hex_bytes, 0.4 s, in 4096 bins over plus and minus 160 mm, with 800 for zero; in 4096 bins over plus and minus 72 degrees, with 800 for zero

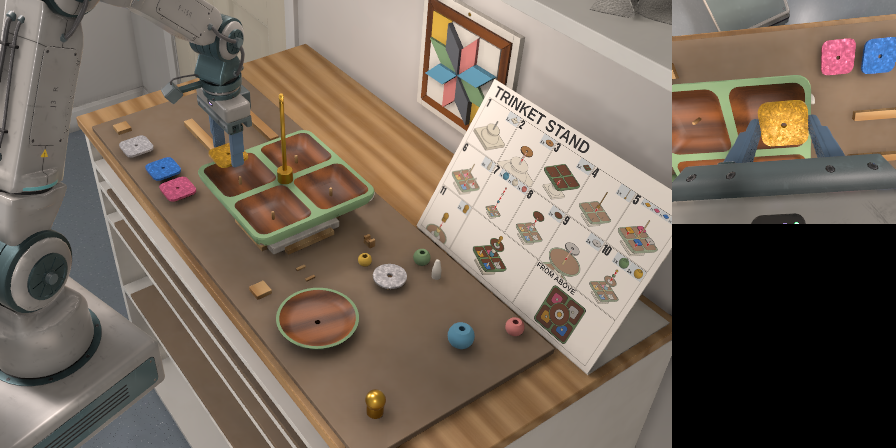R -191 846 1194, 0 100 1, -56 -1 83, 57. Base. Camera 995, 0 65 76, 100 0 0

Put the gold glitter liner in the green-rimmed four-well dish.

7D4744937800800800927800800800
